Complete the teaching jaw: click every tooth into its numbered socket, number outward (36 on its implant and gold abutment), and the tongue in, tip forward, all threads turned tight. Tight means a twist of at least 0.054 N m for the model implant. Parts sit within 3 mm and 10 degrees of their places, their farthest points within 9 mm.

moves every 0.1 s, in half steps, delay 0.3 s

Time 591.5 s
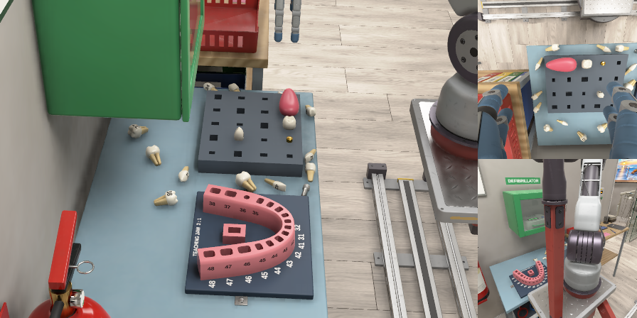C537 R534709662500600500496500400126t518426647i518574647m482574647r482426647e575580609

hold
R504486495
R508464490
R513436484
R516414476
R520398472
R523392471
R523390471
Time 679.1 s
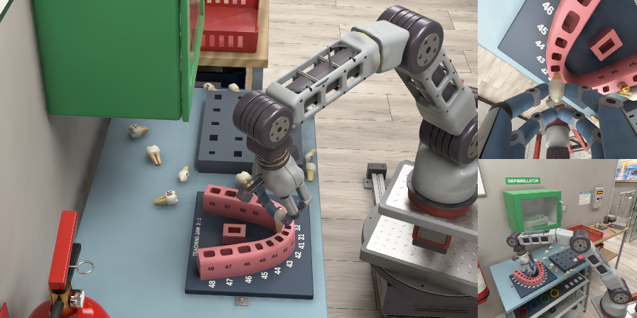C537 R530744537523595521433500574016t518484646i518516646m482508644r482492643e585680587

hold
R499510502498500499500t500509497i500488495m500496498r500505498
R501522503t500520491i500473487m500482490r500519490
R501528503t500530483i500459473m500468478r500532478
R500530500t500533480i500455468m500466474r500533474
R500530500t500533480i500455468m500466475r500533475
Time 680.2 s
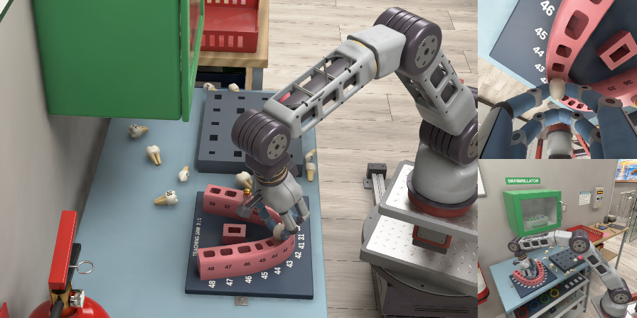C537 R530754537524595520433501574013t518486645i518515646m482505642r482496642e584680587

R498526499
R497528501
hold
R498526499
hold
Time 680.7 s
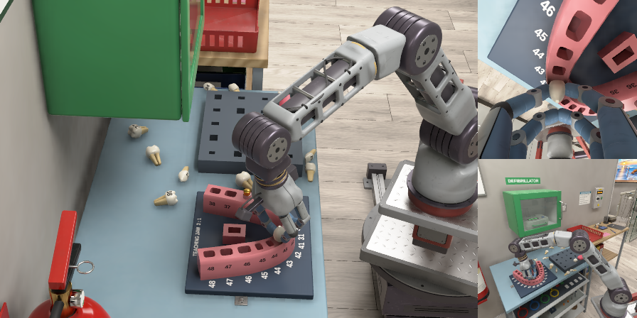C537 R530755537524595519433502574013t518486645i518515645m482505642r482496642e584680587

hold
R498514499t501517492i500474488m500481490r500518490
R498504499t500501500i500499500m500499500r500501500
R498498499t500499500i500500501m500501500r500499500
R498496499i500501500
Rt500500499m500500499r500500499
Rt500500499i500500499
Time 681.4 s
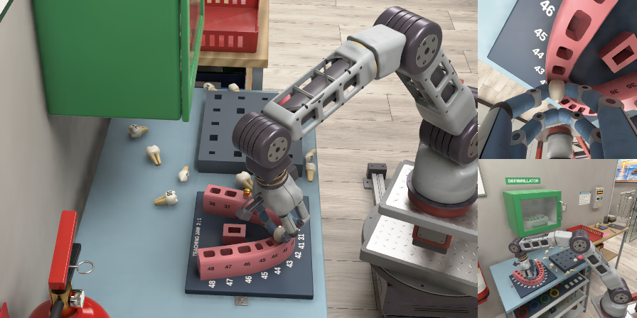C537 R530754537524595520433502574016t518484646i518516646m482507643r482495643e584680587

Rt500496499i500504499m500504500r500496500
Rt500494500i500506500m500510502r500489502
Rt501494501m500511503r500487503
R500488500t501498501i500502501m500510503r500489503
R500466500m500506502r500493503
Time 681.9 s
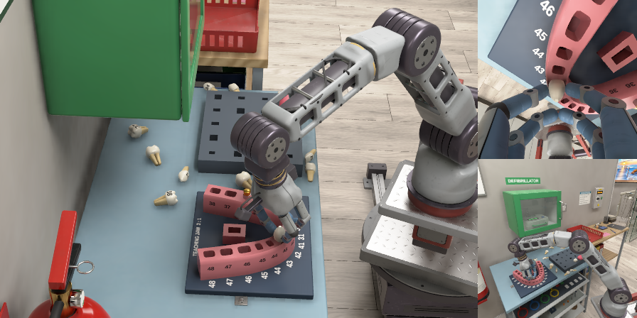C537 R530754537524595520433502574025t518480645i518520646m482511643r482490643e584681587

R496452516500488500500t500497501i500504501m500508502r500492502
R485456546502464501500t500493501i500508500m500510501r500490501
R475468576504440502500t500492500i500509500m500510500r500490500
R467484601509420499500
R461494614512410496500t500497500
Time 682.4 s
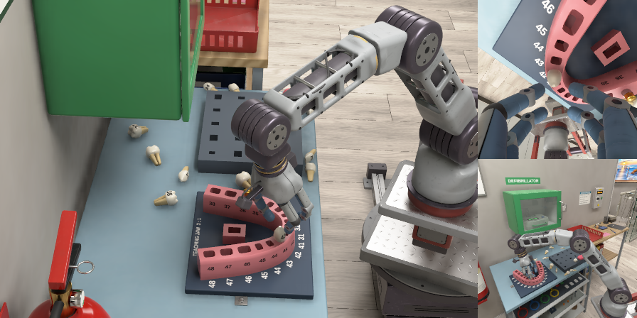C537 R528746542522595523424501565035t518474647i518525647m482525647r482475647e585678589

R459500613518406492500
R458508610522408488500
R457520608527410483500
R461536599529418482500
R468556582528432484500
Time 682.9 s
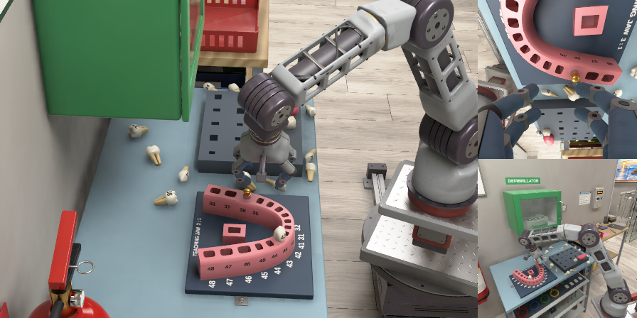C537 R517744571500590543400504491047t519468647i518532647m482532646r482468646e592671600

R478564558523450486500
R488558534513470490500
R495540513506486496500
R498518504
R500506500
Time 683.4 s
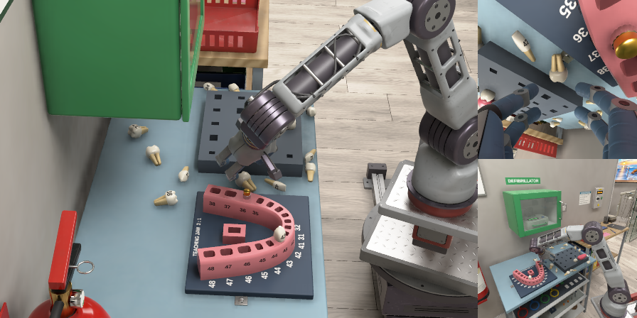C537 R509757590484581556421524444048t519468647i518532647m482532646r482468646e592669604

hold
hold
R500508504500490500500
R499516508500480500500
R497520512499482502500
R495520513t500502500i500498500m500499500r500501500
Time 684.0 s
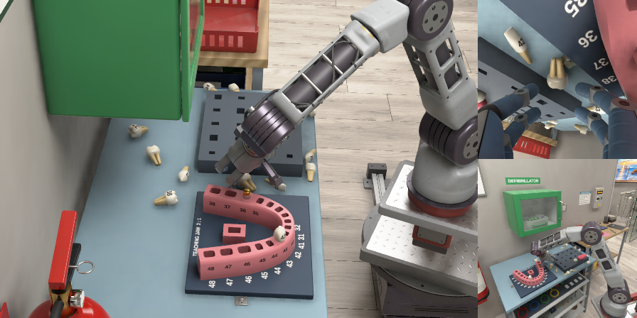C537 R509759591483580557423525442048t519468647i518532647m482532646r482468646e591669604

R494522515t500505500i500495500m500495500r500505500
R494522515t500509500i500491500m500492500r500508500
R496514509t500505500i500495500m500490500r500510500
Rt500505500i500495500m500495500r500505500
Rt500504500i500495500m500496500r500505500
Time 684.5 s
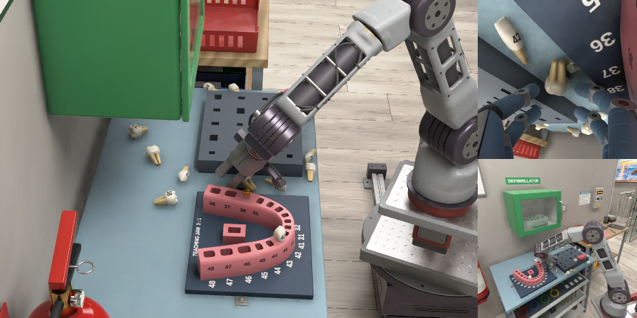C537 R508765594477580555429524434042t519471647i518529647m482529646r482471646e592669605

Rr500506500
Rt500501500i500499500m500498500
Rt500501499i500498499m500499500r500503499
Rt500504498i500494498m500496499r500505498
R498500499
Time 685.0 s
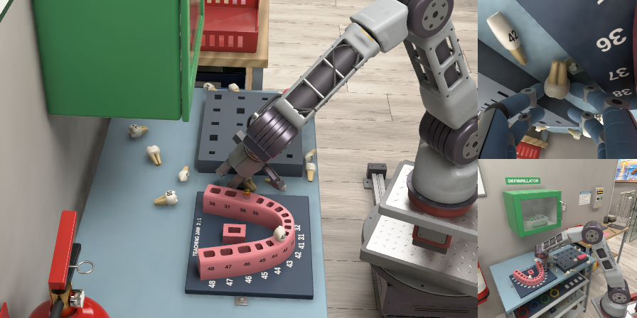C537 R507766595477580555428524435030t519478647i518523647m482521646r482474647e591669605

R500494500t500504499
R501478503500502500500r500503500
R503458508502508501500
R509438525509522504500r500501500
R515430547518536510500
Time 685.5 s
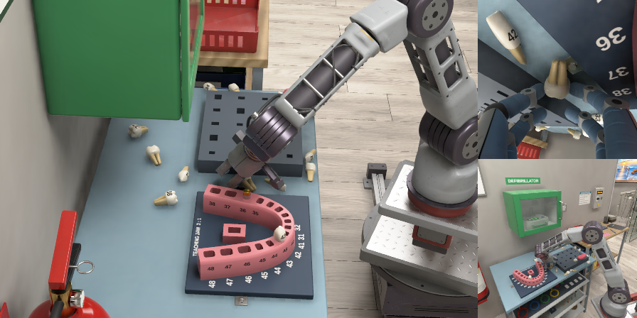C537 R507765595477580555428524435029t519478646i518523647m482518646r482478645e592669605

R521444569526546515500
R527466585533552520500
R531486593538552524500
R533496598539550525500
R533502603538542524500
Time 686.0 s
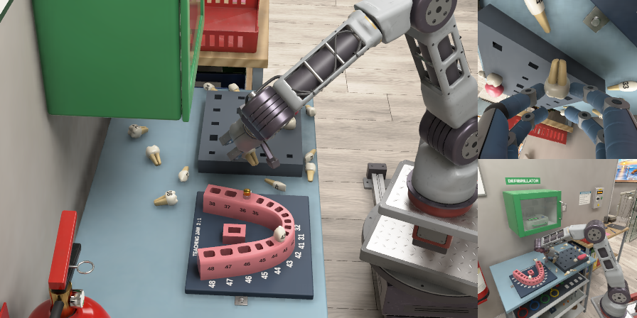C537 R511750607489570571411525462029t519478646i518523647m482517646r482479646e592668608

R533502603532530522500
R529500597520516515500
R526502584508508506500
R516512556
R508522527
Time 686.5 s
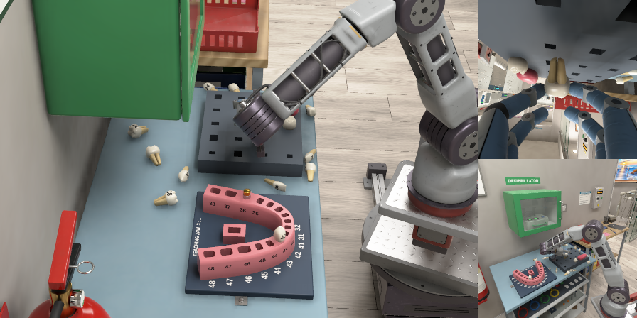C537 R520748635506544590400509503028t519479646i518522646m482517646r482479645e589668612

R502518510
hold
hold
hold
R490484502492494494500
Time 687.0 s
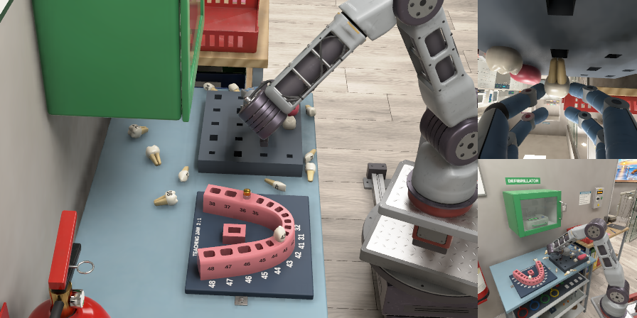C537 R523751645507542590400507505028t519479646i518522646m482517646r482479645e589668615

R477474508482488486500
R463490511471482477500
R459516511468478472500
R470532509476484479500
R485538505489492491500
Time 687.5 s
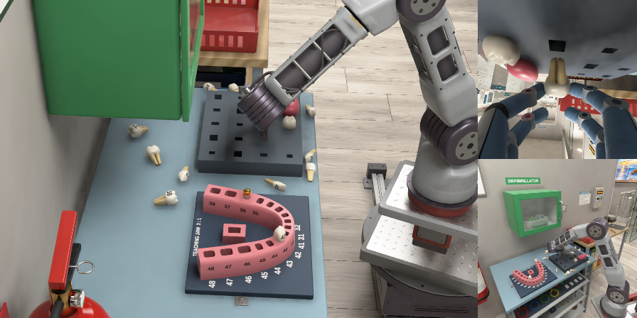C537 R520748646506549587401515498028t519479646i518522646m482517646r482479645e592666618

R496526500496496498500
R500510500
hold
hold
R500500500502500501500t500502499i500497499
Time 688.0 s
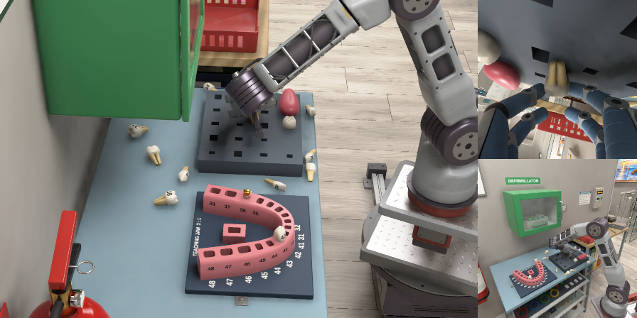C537 R515755648504561579405526485028t519479646i518522646m482517646r482479645e589667620

Rt500501500i500499500
Rt500499500i500501500
R500502500498500499500m500501500r500499500
Rt500499500i500501500m500502500r500498500
Rt500499500i500501500
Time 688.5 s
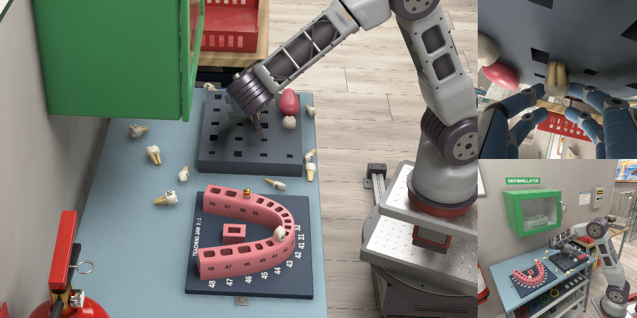C537 R515755648504560580404525485029t518478647i518522646m482517646r482479645e589667620

Rt500497500i500503500m500504500r500496500
Rt500493500i500507500m500509501r500493501
Rt500493500i500507500m500511501r500492501
R500490500499502502500m500509501
R500470500498504504500i500503500m500506500
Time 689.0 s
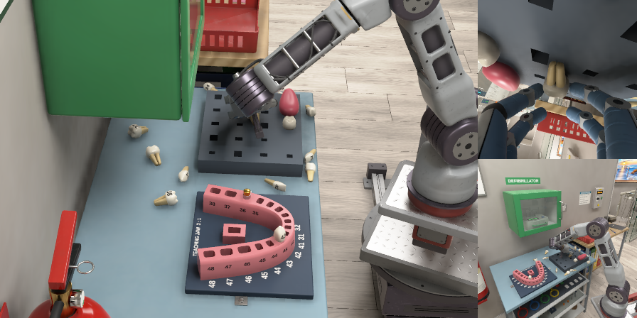C537 R515756647504561579405526485037t518473647i518526647m482522646r482475646e589667620

R503462503492512514500t500501500i500501500m500502500r500499500
R508470508482530534500t500501500
R511480509473550549500
R511486509467562553500
R512492507465568553500
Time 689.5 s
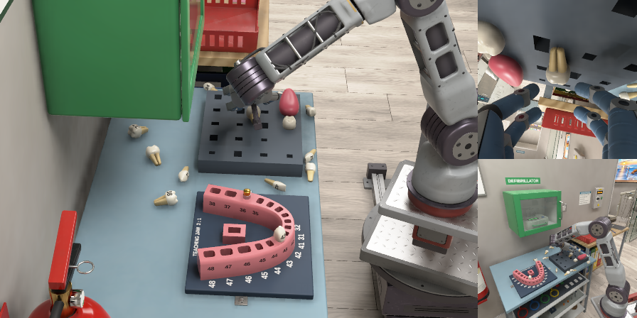C537 R515750648505567574401513495046t518470647i518531647m482531646r482469646e594665622

R511496505467572549500
R509498504467576543500
R510500502467578538500
R509502499467582532500
R507502499468584526500
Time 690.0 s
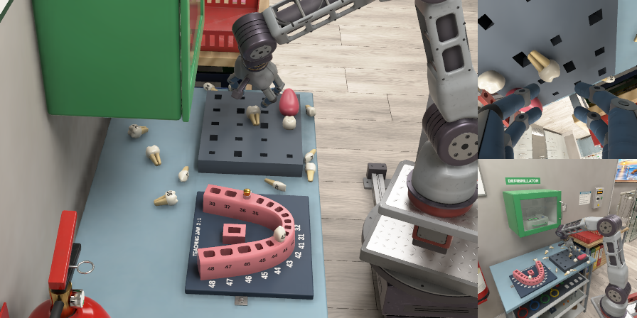C537 R518748649507589546421477557045t518470647i518531647m482531646r482469646e602661629

R503502497468586519500
R502502494469586513500
R500502496469588507500
R497498497469588502500
R495498496469588496500
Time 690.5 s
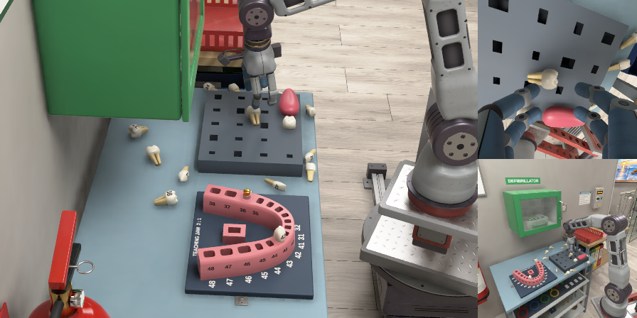C537 R520749647509599511492490599045t518470647i518531647m482531646r482469646e605660634

R494498498469586487500
R492498499469586481500
R491496501470586474500
R490496504469580470500
R488498508473572467500
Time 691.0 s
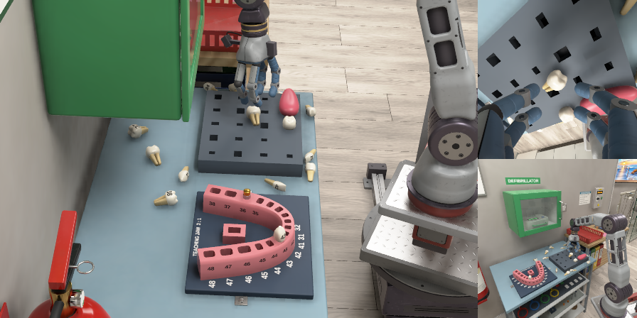C537 R518748645510596474568512573045t518470647i518531647m482531646r482469646e600662640

R490504509477556471500
R494514510488532482500
R495520511494514493500
hold
hold
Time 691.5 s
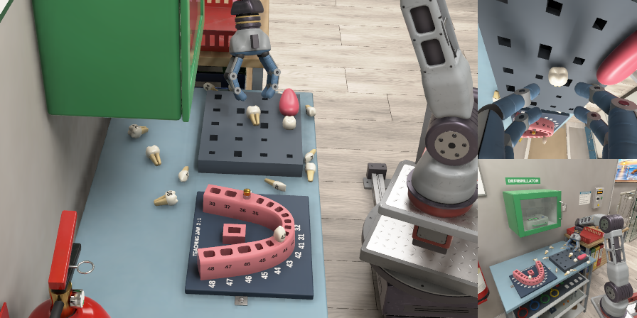C537 R516749646511585449598501522045t518470647i518531647m482531646r482469646e593665647

hold
R504510495501500498500
R506520492501502498500
R505524489
R505522487t500502500i500498500m500498500r500502500
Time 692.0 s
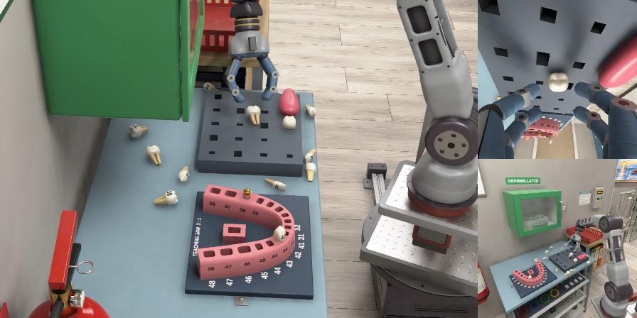C537 R516751647511584448598500520045t518470647i518531647m482531646r482469646e592666648

R504522486t500505500i500495500m500495500r500505500
R503520488t500509500i500492500m500492500r500508500
R500512494t500505500i500490500m500494500
Rt500505500i500495500m500495500r500505500
Rt500504500i500499500m500495500r500505500
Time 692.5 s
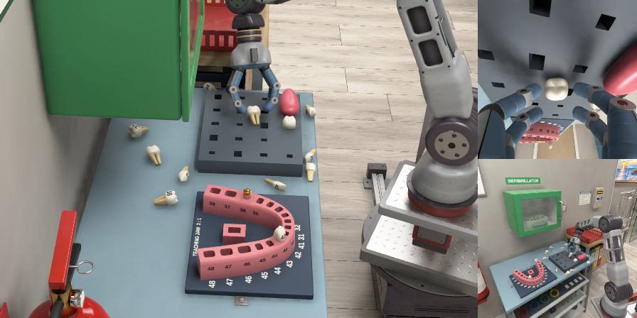C537 R517757643511585448598499519036t518475647i518527647m482527646r482473646e592666647

Rt500504499i500496499m500496499r500503499
Rm500498499
Rt500504499i500492498m500497499r500503499
R501496498
R500480496499498502500
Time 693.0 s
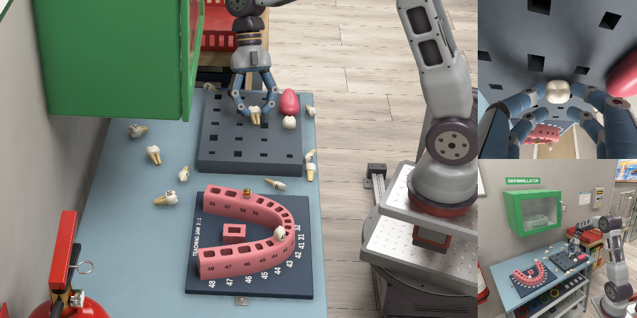C537 R517757643511585448598499519029t518478647i518524647m482520646r482480646e592666647

R501464487500490506500
R505468457500470520500
R511480422500448532500
R514484404496434540500
R514484398498428542500
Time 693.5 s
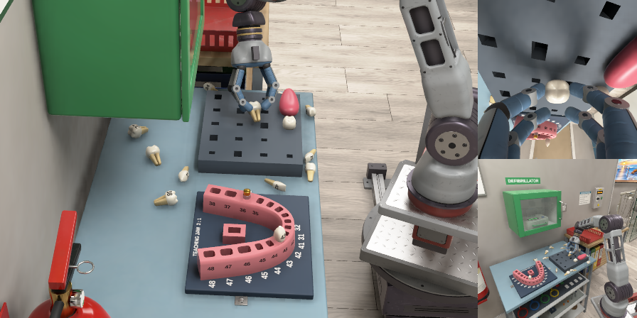C537 R517752639510585449596506529029t518478647i518523647m482518645r482482645e595664645

R513486397498426542500
R511486396498424542500
R508488397498424540500
R504488396498426540500
R498488395496424540500
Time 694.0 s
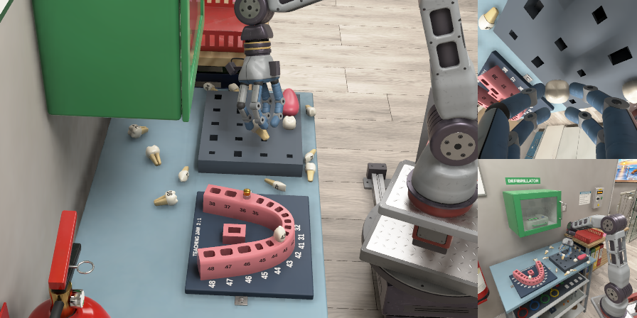C537 R521748612510588453549536579029t518478647i518523647m482518645r482482645e604661635

R494490394497424538500
R490492394497424538500
R488492393495424537500
R484494394494422534500
R482498393494422534500
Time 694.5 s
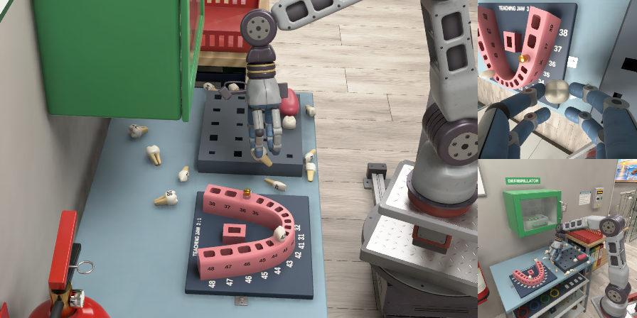C537 R521746584508591458472542586029t518478647i518523647m482518645r482482645e604661627

R480500392494422534500
R480500392497422533500
R476500390497420533500
R473500387497422533500
R474502392498426530500
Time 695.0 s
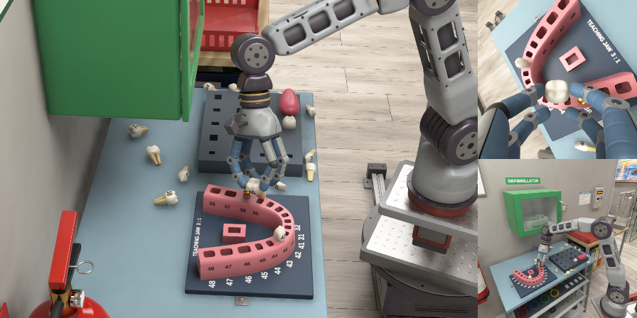C537 R516745555509592461412525540029t518478647i518523647m482518645r482482645e595665615

R476504401498434525500
R482514434498456516500
R492520466499478508500
R498514490
R499506497499498502500i500495499
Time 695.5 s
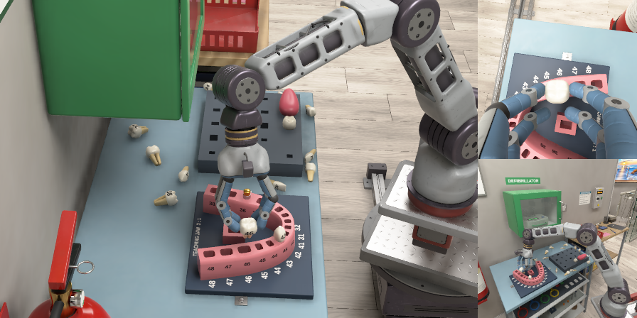C537 R510747529509593466402502479029t518478647i518523647m482518645r482482645e584675600

hold
hold
R502502501496500505500
R502506501492498508500
R501514503
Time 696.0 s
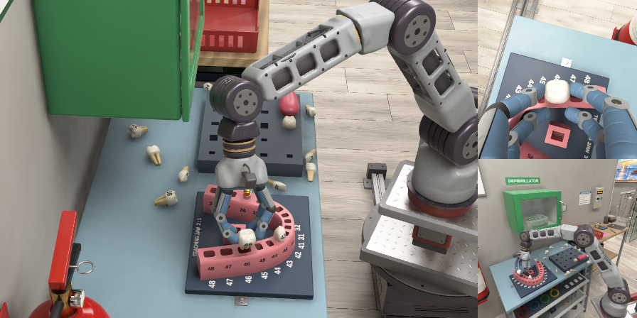C537 R510748527509593466403500476029t518478647i518523647m482518645r482482645e583675599

R498520506
R497514507
R497504512
R498500516
R497500518
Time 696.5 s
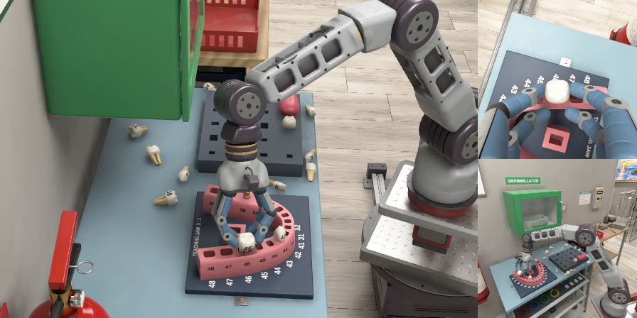C537 R510752528506593463403496475029t518478647i518523647m482518645r482482645e584674601

R497506512
R498512506
R499510502
R500504500
hold
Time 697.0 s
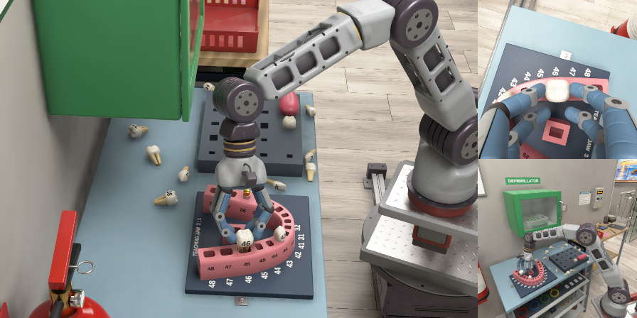C537 R509753531506593463403496475029t518479647i518523647m482518645r482482645e584674602

hold
R501506498t500507498i500490498m500496499r500505499
R501510498t500518493i500474490m500481492r500520492
R501512498t500530485i500459478m500466481r500534481
R499512497t500536480i500452469m500464475r500536475
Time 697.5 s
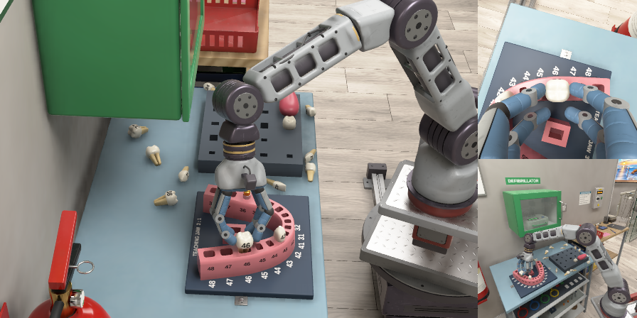C537 R509754531506593463403496475028t518479647i518523647m482517645r482483645e584674602

R499514497t500535480m500471480r500528480
R500516500t500536480i500451468m500470480r500529480
R500520500m500471480
R498524499500500500500i500451469
R498528499
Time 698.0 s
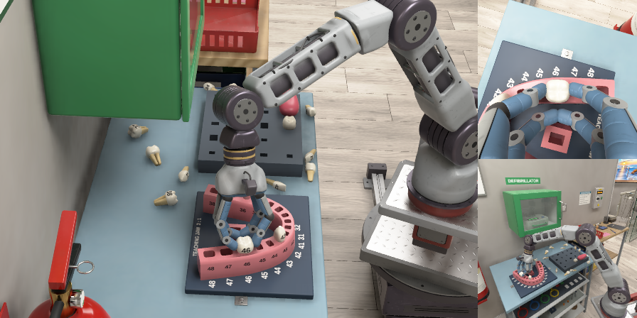C537 R509756531506592462403496475024t519481646i518521646m482505640r482495640e583674602

R498530499
hold
hold
R498516499t499519492i500472488m500484491r500516491
R498504499t499500500i500499500m500499500r500501500
